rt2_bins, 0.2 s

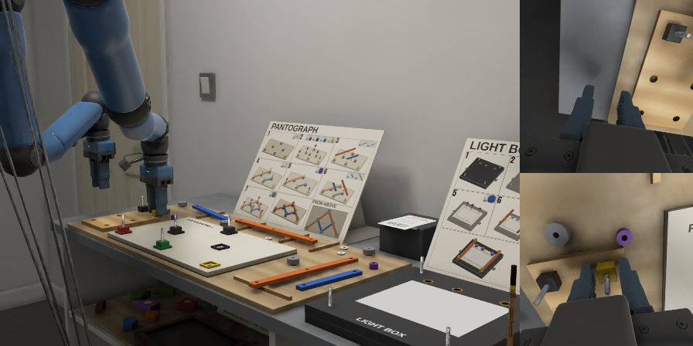R 467 222 872, 0 0 -100, -1 -100 0, 32. L 380 377 934, 2 2 -100, -1 -100 -2, 32. Base. Camera -429 -1256 1248, 64 75 -16, 76 -65 -1

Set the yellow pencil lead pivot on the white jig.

0 128 128 128 128 128 128 254 128 128 128 128 128 128 169 128 128 128
